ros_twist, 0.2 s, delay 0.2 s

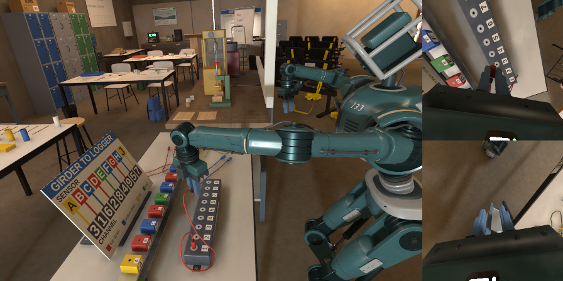R 318 -410 219, -8 6 -99, 65 76 -1, 29. L 615 291 173, -4 -9 -99, -87 49 -1, 13. Base. Camera 360 938 672, 25 -87 -42, -97 -25 -6

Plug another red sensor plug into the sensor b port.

right_twist: {linear: {x: 0.000, y: 0.000, z: 0.000}, angular: {x: 0.00, y: 0.00, z: 0.00}}
right_gripper: {position: 0.029}
left_twist: {linear: {x: 0.135, y: 0.192, z: 0.086}, angular: {x: 0.65, y: -0.65, z: -0.75}}
left_gripper: {position: 0.000}
cmd_vel: {linear: {x: 0.000, y: 0.000}, angular: {z: 0.00}}
